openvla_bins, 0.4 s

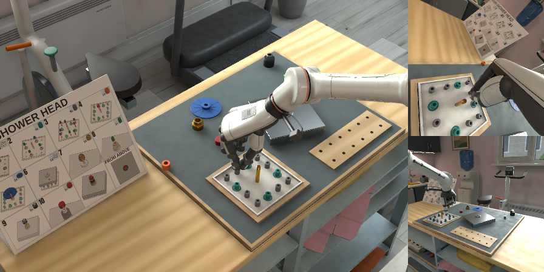R 91 73 1503, -2 71 70, -100 -6 3, 0, tips 21 57 176, 25 72 178, 9 63 92, -14 60 82, -31 58 75. Base. Camera 2008, 0 -72 -69

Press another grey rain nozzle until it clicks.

111 113 108 128 128 128 1 128 126 129 127 130 130 128 127 132 128 127 131 128 127 130 128 128 128
